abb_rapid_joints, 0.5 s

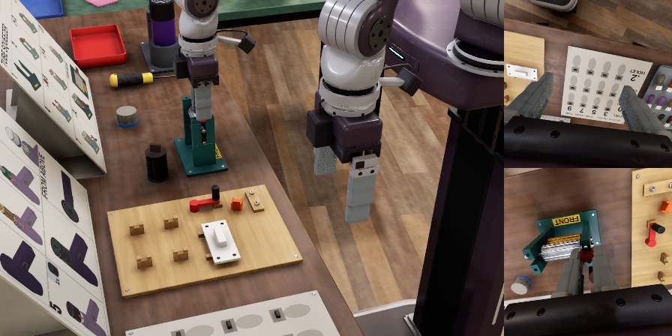R joints -9 41 23 98 -1 18 10, 436 -128 125, 0 0 -100, 0 100 0, 18. L joints 26 14 25 112 0 30 -26, 356 332 250, 0 0 -100, 0 100 0, 94. Torso joints 872. Base. Camera 664 967 767, -23 -79 -57, -96 29 0
T_ROB_R: MoveAbsJ [-9.4,40.8,23.1,98.0,-0.7,18.0,10.1], vmax, fine, tool0;
T_ROB_R: g_MoveTo 18.0;
T_ROB_L: MoveAbsJ [25.9,13.7,25.2,111.7,0.4,29.6,-26.3], vmax, fine, tool0;
T_ROB_L: g_MoveTo 94.0;
Set_torso [871.5];
Set_base [0.0,0.0,0.0];

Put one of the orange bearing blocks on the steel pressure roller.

T_ROB_R: MoveAbsJ [-9.4,42.0,23.4,97.2,-0.5,17.3,10.0], vmax, fine, tool0;
T_ROB_R: g_MoveTo 0.0;
Set_base [-0.1,-0.1,0.0];
